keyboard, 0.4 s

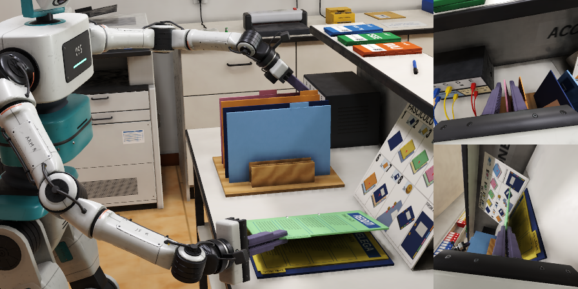R 111 709 1415, 75 13 65, 3 97 -22, 4. L 266 584 2095, 72 69 9, 12 1 -99, 24. Base. Camera 786, -1 33 95, 100 4 0

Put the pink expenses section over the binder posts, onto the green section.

R> x4 L> x24
